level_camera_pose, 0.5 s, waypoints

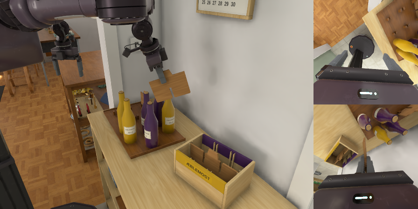R 14 314 802, 31 94 15, -3 -15 99, 6. L -424 356 1016, 0 100 0, 98 0 -21, 110. Base. Camera 660, -1 47 88, 100 3 0
R504579450531594515497485599006 L394589504500600500598500479110 B500500500

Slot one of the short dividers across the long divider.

R533594417514599502454505589000
